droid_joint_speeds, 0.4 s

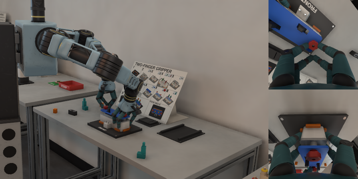R joints 70 58 -98 104 -88 59 23, 407 -190 869, -10 33 -94, -95 -30 0, 52, tips 19 -33 131, 19 35 131, -19 35 131, -19 -33 131. L joints 85 7 -106 95 -97 74 -127, 378 -48 916, 0 0 -100, -81 59 0, 19, tips 19 17 130, 19 -18 130, -19 -5 127, -19 5 127. Torso joints 769. Base. Camera -195 -1597 1422, 41 88 -25, 91 -42 4

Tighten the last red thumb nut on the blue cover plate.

[0.00, 0.00, 0.00, 0.00, 0.00, 0.00, 0.00, 0.67, 0.000, 0.000, 0.000, 0.000, 0.000, 0.000, 0.000, 0.000, 0.000, 0.000, 0.000, 0.000, -0.04, 0.04, 0.03, 0.10, -0.06, 0.05, 1.29, 0.77, 0.000, 0.058, 0.020, 0.000, -0.084, 0.038, 0.000, -0.058, 0.029, 0.000, 0.057, 0.027, 0.000, 0.000, 0.000, 0.000]
